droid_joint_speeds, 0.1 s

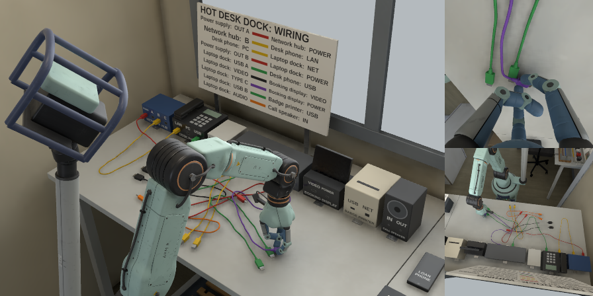R joints 9 5 106 -1 63 34, 404 -71 25, -15 -3 -99, 73 -67 -9, 21, tips 0 29 102, 10 6 146, -14 7 148. Torso joints 41. Base. Camera -501 -759 1179, 59 56 -58, 65 -76 -7

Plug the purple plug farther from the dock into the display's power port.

[0.00, 0.00, 0.00, 0.00, 0.00, 0.00, 0.78, 0.000, 0.000, 0.000, 0.010, 0.000, -0.020, -0.010, 0.000, 0.000, 0.000, 0.000, 0.000, 0.00]
